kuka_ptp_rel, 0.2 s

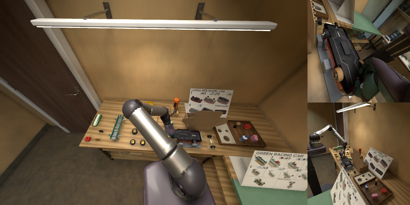R joints -35 75 -46 99 -143 -62 -51, 392 -61 91, 0 1 -100, -91 -40 0, 10, tips 18 29 106, 17 65 108, 6 43 74, -10 40 66, -21 39 60. Torso joints 861. Base. Camera 22 143 926, 67 -10 -73, -15 -99 0

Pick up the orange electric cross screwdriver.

PTP_REL {A1 0.02, A2 -0.03, A3 -0.05, A4 -0.12, A5 -0.06, A6 -0.13, A7 0.03}
GRIP(6.5)
SET_thumb({thumb_x 0.1, thumb_y 4.5, thumb_z 0.5})
SET_index({index_x 1.2, index_y -4.7, index_z 0.1})
